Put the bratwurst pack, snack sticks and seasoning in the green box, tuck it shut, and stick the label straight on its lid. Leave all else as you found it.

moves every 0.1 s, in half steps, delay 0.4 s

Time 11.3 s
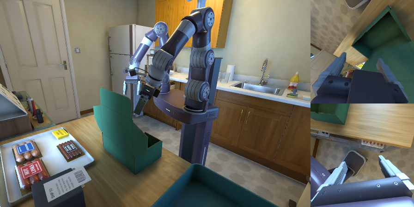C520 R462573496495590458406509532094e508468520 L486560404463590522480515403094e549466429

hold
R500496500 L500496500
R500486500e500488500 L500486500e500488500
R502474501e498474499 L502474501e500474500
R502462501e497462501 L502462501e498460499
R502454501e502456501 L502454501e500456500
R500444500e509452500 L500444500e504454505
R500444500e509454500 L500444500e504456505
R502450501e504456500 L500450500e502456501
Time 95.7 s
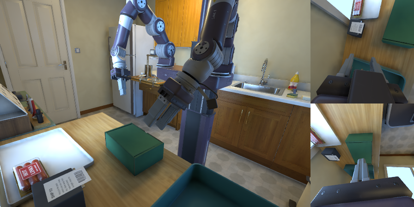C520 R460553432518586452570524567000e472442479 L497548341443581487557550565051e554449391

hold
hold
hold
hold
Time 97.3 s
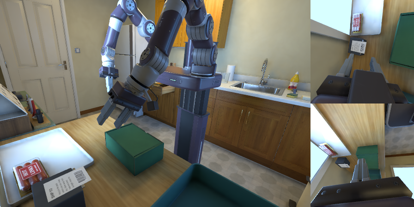C520 R441554445513586451577523560000e459443491 L466555349443581491563551558051e527454392

L458576480
L464556486
L475536491497498501500
L486518497
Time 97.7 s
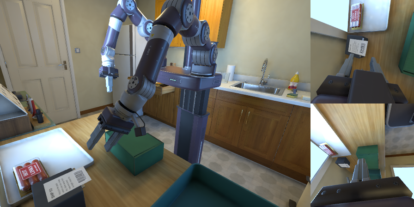C520 R441554445513586451577523560000e459443491 L459572345443581487563553557051e519470387

L494506499
hold
hold
hold
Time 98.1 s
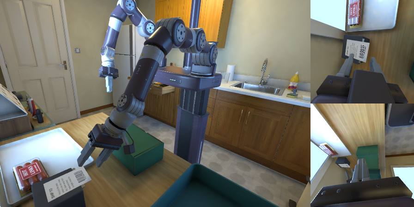C520 R441554445513586451577523560000e459443491 L452585342444581484562554557051e513484386

L489514499500498500500
L478528495
L473536495
L476532494
L478530495
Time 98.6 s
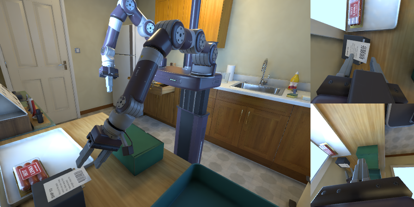C520 R441554445513586451577523560000e459443491 L451586341444581484562554557051e513485386

L479526493
L483508493
L489492494
L494482495
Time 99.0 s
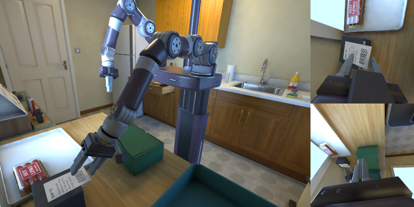C520 R441554445513586451577523560000e459443491 L446592340444581483562554557051e510494386

L492480494
L489478492
L488482489
L488486489
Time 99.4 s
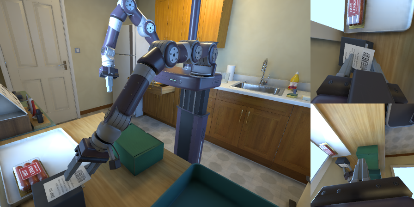C520 R441554445513586451577523560000e459443491 L442595338444581484562554557051e509501386

L489488492499500502477
L498498499
L509510509499500502471
L517512516
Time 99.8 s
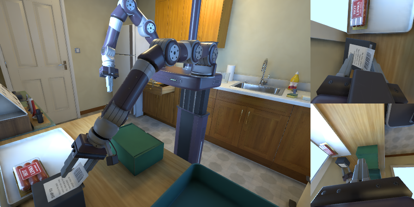C520 R441554445513586451577523560000e459443491 L441591337444581484562554557051e509499386

L515512515497500501495
L513512514500500500494
L509504509
hold
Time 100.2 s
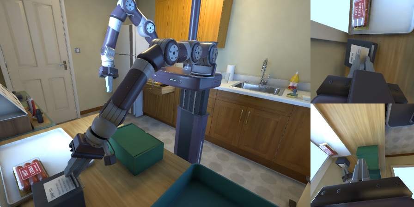C520 R441554445513586451577523560000e459443491 L440591337444581484562554558010e509498386

hold
hold
hold
L509480509
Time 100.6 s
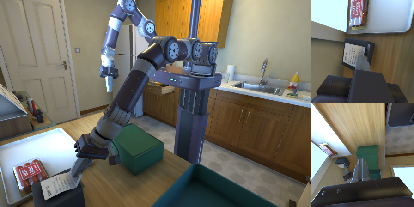C520 R441554445513586451577523560000e459443491 L442592338443580482561555557000e509497386

L509456509
L504432505
L504430505
L503428504
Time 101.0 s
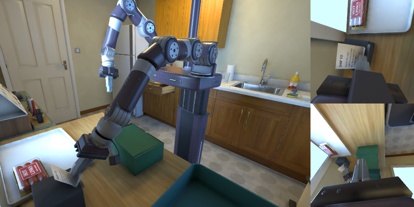C520 R441554445513586451577523560000e459443491 L442592338443580482561555557000e509497386

L504430505500500500500
L509428509497500501500
L514428516495502506500
L526420532491504513500
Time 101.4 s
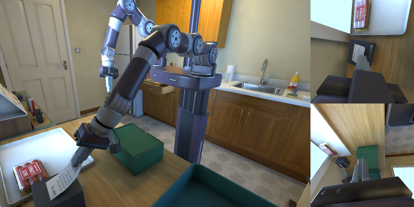C520 R441554445513586451577523560000e459443491 L443581339444581483561555557000e510487387

L539416550488506519500
L540428575485506519500
Re496502498 L530450597485506519500e530444559
L517476610486506518500
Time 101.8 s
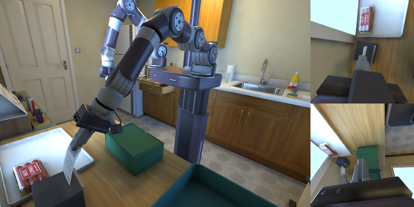C520 R441554445513586451577523560000e459443491 L444567340442579481560557556000e512474390

L505492615487506516500
L499500617488504514500
L499500617488504514500
L502500616488506514500
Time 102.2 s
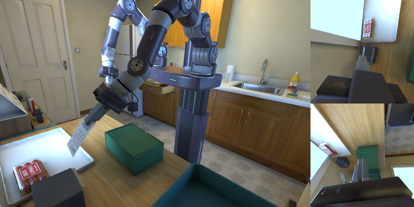C520 R441554445513586451577523560000e459442491 L450553354431568476553570548000e519457399

L502500616490506515500
L502500616490504515500
L500500615490504515500
L501500614488506514500
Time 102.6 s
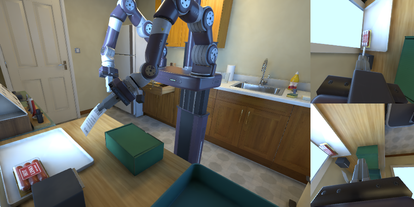C520 R441554445513586451577522560000e459443491 L451552377424558472546579540000e519455412

L501498606488506514500
L501498584492504511500
L501498559495502509500
L501498532
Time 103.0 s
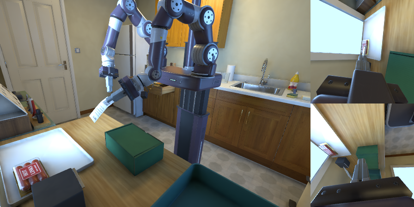C520 R441554445513586451577523560000e459443491 L451552401418548470539586532000e515457425

L502498514
L502498505499502502500
hold
hold
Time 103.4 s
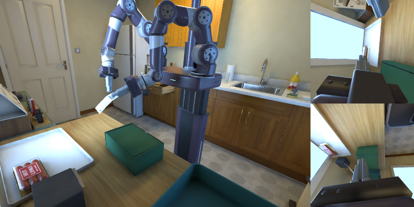C520 R441554445513586451577523560000e459443491 L451552418414540469533591525000e511460438

B500501500
B496508504
B489521511
B481534519
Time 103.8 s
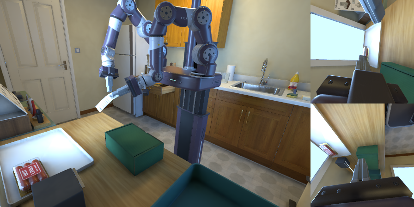C520 R441554445513586451577523560000e459443491 L451552420413539469532591525000e510461439

L517496493 B476543523
B475546524
B477543522
B483532517
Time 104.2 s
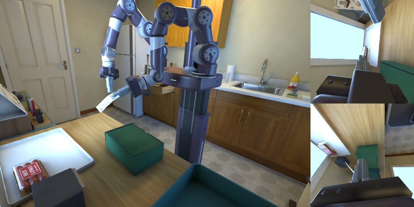C520 R443554443515586450576522561000e463443488 L454552418414539468532591525000e515461437

B491517509
hold
hold
hold
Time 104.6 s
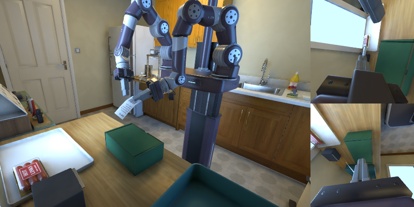C520 R469553427517586452572523566000e482442475 L481552403415538463529592527000e537461427

hold
hold
hold
hold
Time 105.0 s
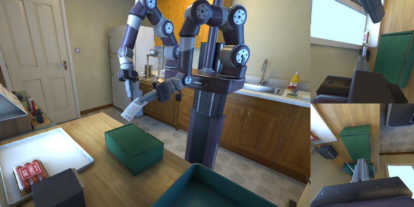C520 R472554424518586452571523567000e486443472 L485552401416539461530592527000e542461425

hold
hold
hold
R498502490 L503508499
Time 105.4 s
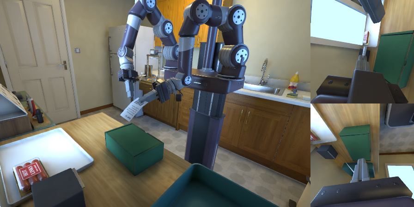C520 R473554424518586452571523567000e487443472 L486552400416539461529592528000e543461425

R491508477503500499500 L501522498499498502500
R481518458505500498500 L496542495496496503500
R469524443505502498500 L492558494495496504500
R465532430505502498500 L491570495494496503500
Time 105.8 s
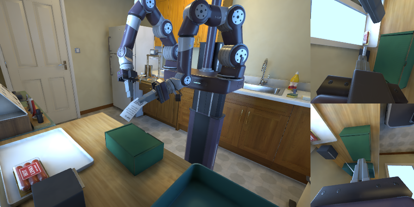C520 R473554424518586452571523567000e486443472 L485552401416539461530591527000e542461425

R464534422505502498500 L493574496494496503500
R470538419505502498500 L496570498
R476540422504502500500 L498564499496498503500
R487542430 L503554499
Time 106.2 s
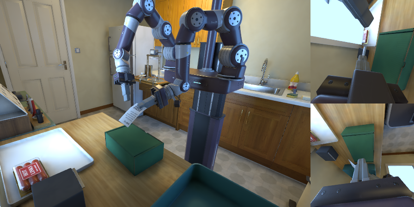C520 R470557418519587454571520567000e484448466 L484558400417537459528592527000e538470425

R499542441502500501500 L505546503498500504500
R514542451 L506538505497500505500
R529544461 L508532506494500508500
R542546468 L510526507492500507500
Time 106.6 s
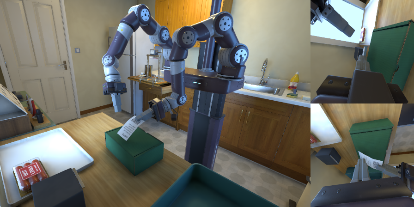C520 R462566400521589459572515568000e480461456 L482575399417533456525594524000e532487425

R546548472 L511522510492500507500
R542546479 L507516508495500506500
R533542484 L506512505495500504500
R521538491
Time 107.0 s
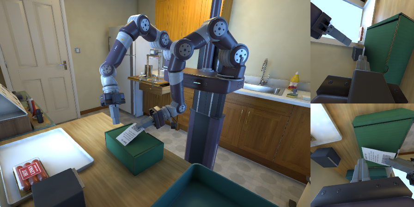C520 R464575389521589460572514568000e481472448 L483584399416529455521595521000e531498426

R513532493
R508524497
R505516498
R504510500
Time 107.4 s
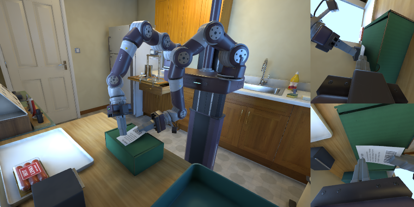C520 R472585384521589460572514568000e484479443 L484588401415523454517597517000e531505428

R503510499
hold
hold
L502498501500500500516
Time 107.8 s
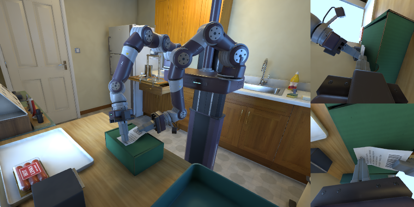C520 R474590383520589460572514568000e485483441 L484588401415523453517597516000e531506428

hold
hold
hold
L508498506
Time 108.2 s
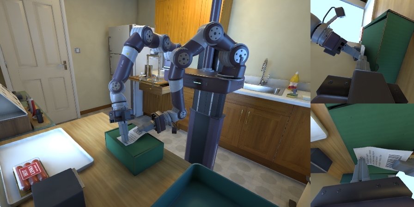C520 R474590383520589460572514568000e485483441 L484588401415523453517597516000e531506428

L518496516
L530492529
L539488534500500500503
R504498500 L541484529503502499508
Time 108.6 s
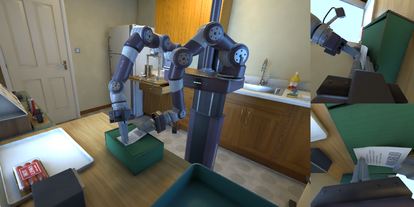C520 R474590383520589459572514568000e485484441 L485588401415523453517597516016e531506428

R504480500 L542482511506502497500
R517468511 L541474490511504492510
R540474535 L548468473515506488500
R547494543 L554464463522508484512
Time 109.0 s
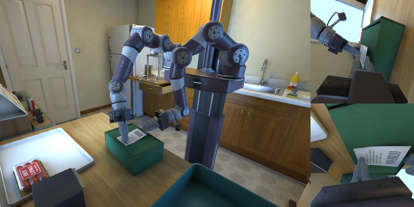C520 R474590383520589459572514568000e485484441 L490587406415523453518597517018e531505433

R533514528 L555462456525508482500
R514524512501500498500 L550462456525508479510
R503526504 L546462461524508481500
R499518502 L542462468523508483509
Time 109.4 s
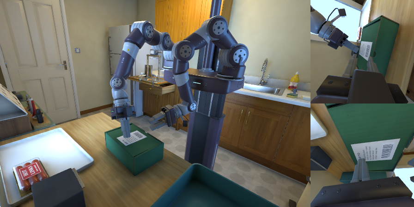C520 R477586386520589459572514568000e486477442 L498582405415532458524594523034e534496428

L538462475519506485500
R502496505 L536462478519504485510
R502478505 L534462479519504485500
R515468515 L534462479517504484510
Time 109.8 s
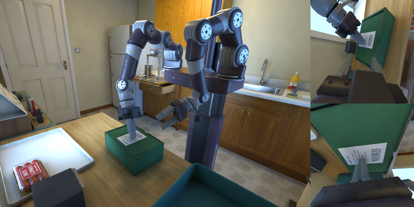C520 R481590389521589460572514568000e487478442 L509575396419550469538585537056e544478407

R540474537 L533462481517504484500
R547496545 L531464485516502486506
R530514529 L527468487514502487500
R512526511 L522476489510502489503
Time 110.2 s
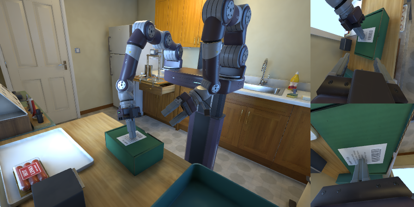C520 R481590390521589460572514568000e487477442 L515568392423561479547575546075e556462399

R503526504 L514484491508502493500
R501520503 L505490494505500496500
L503494499
hold
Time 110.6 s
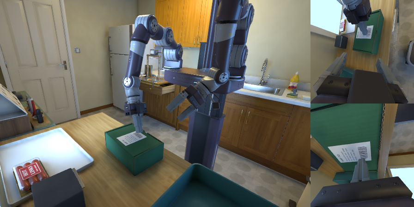C520 R488587396520589459573514567000e490473443 L523560388430571489556563554091e566449398

hold
L500498500
hold
hold
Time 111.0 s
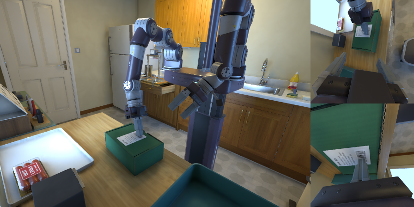C520 R488591396521589459572514567000e489475442 L524558386433574492558559556094e569446398

R501480503500500500510
R500452504500500500515
R493424514498500504500
R487414534497500505524
R476420558494500508500
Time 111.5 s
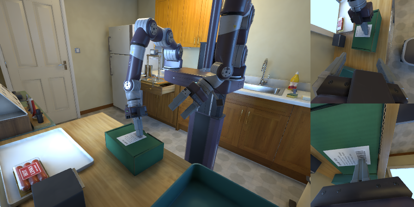C520 R488591396520589459572514567000e489475442 L524557386433574492558559556094e569446398

R468434578493498510523
R463442587492498511500
R463444587492500511522
R464446585493500512500
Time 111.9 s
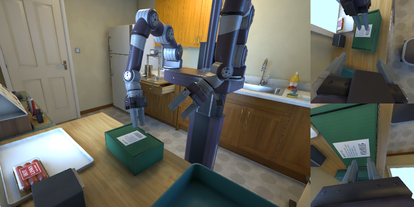C520 R486578399518589458572516567039e491463448 L524558386433574492558559556094e569446398

R467450580494500511510e492452563 Le502500501
R475460561495500509500
R483472541497500505500
R491486522498500504500
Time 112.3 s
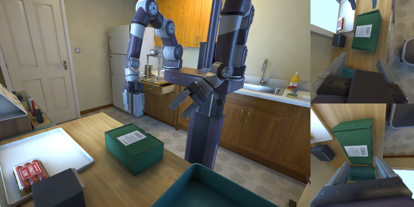C520 R479565415511587453570527566084e489450462 L524557386433574492559559556094e569446398

R496492512
hold
hold
hold
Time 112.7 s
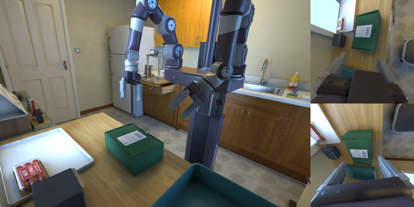C520 R473557428506586449568534565094e488443473 L524557387433574492558559556094e569446398

hold
hold
hold
hold
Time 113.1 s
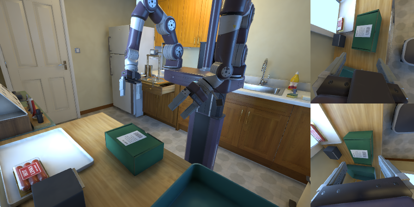C520 R472556429505586449568534564094e488442474 L524557386433574492559559556094e569446399

hold
hold
hold
hold
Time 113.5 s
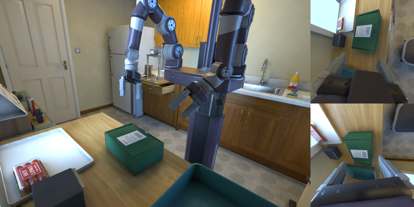C520 R473556429505586449568534565094e488442474 L524557386433574492559559556094e569446399

hold
hold
hold
hold
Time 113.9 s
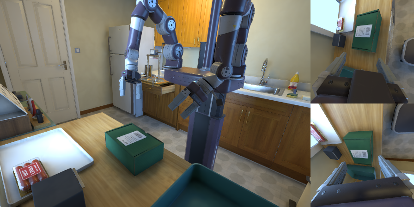C520 R473556429505586449568534565094e488442474 L524557386433574492559559556094e569446399

done
